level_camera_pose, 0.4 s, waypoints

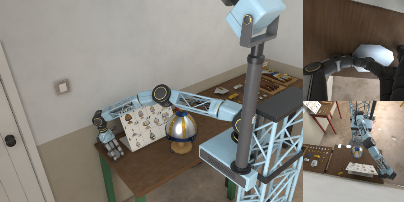R -361 1194 1458, 12 99 1, 67 -7 -74, 0, tips 0 -13 157, 30 107 171, 0 8 159, -30 111 168. Base. Camera 1200, -3 49 87, 100 6 0
R410799614512599501567493426000t500500500i500500500m500500500r500500500 B500500500

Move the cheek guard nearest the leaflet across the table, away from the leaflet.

R412789611512599502567493426000t500504498i500490505m500492496r500494504
